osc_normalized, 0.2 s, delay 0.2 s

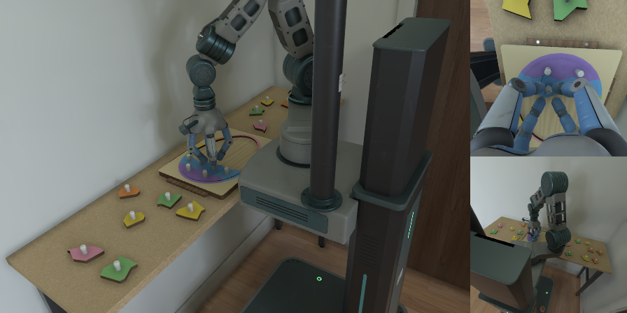R 324 79 864, 0 0 -100, 73 -68 0, 24, tips 0 -22 158, 21 0 157, 0 22 157, -22 0 157. Base. Camera -339 800 1454, 53 -67 -52, -81 -58 -8

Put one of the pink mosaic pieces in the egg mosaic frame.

[0.044, 0.284, 0.031, -0.010, 0.000, 0.343, 0.69, 0.000, 0.000, 0.000, 0.000, 0.000, 0.000, 0.000, 0.000, 0.000, 0.000, 0.000, 0.000, 0.000, 0.000, 0.000]
